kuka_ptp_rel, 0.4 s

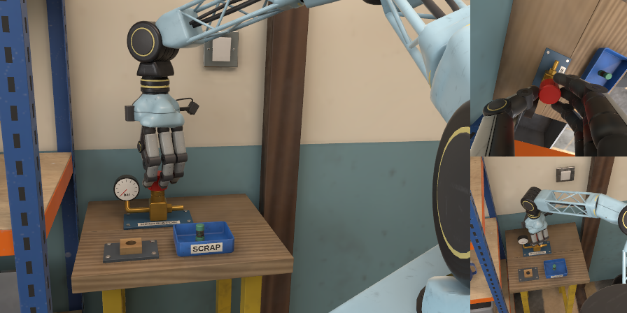R joints 47 61 64 86 -56 70 -146, 801 -123 110, -1 0 -100, -99 14 1, 36, tips 0 -29 176, 30 17 178, 0 31 180, -30 17 178. Torso joints 479. Camera -7 375 398, 72 -65 -25, -66 -75 3

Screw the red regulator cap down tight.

PTP_REL {A1 -2.60, A2 -3.69, A3 -6.29, A4 -0.26, A5 6.20, A6 -3.41, A7 34.49}
GRIP(21.2)
SET_thumb({thumb_x 0.0, thumb_y -5.2, thumb_z 1.6})
